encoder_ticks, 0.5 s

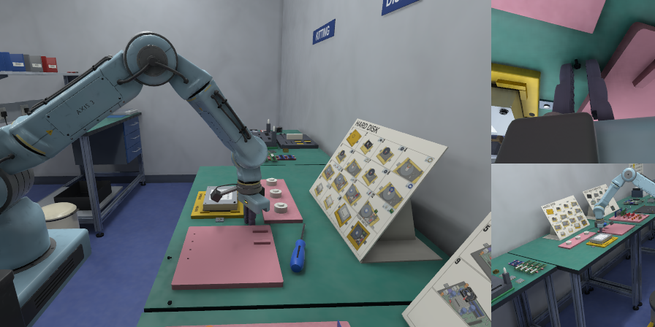R joints 80 49 12 94 -26 45 -10, 231 -528 832, 0 0 -100, -89 -46 0, 14. Torso joints 505. Base. Camera -508 -496 1219, 96 -3 -29, -3 -100 0
2957,2604,2182,3121,1755,2557,1939,14,505,0,0,2048

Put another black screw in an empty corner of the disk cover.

2959,2604,2182,3121,1755,2557,1937,0,505,0,0,2048
